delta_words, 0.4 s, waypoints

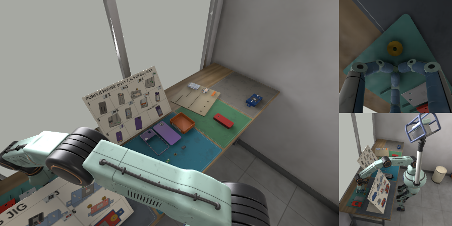R -506 714 250, 0 100 1, -47 0 -88, 13, tips 0 -14 133, 13 7 133, -13 7 133. Base. Camera 720, 0 72 69, 100 0 0

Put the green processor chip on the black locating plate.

R up 6 close 13t500506495i491495493m509495493 B500500500
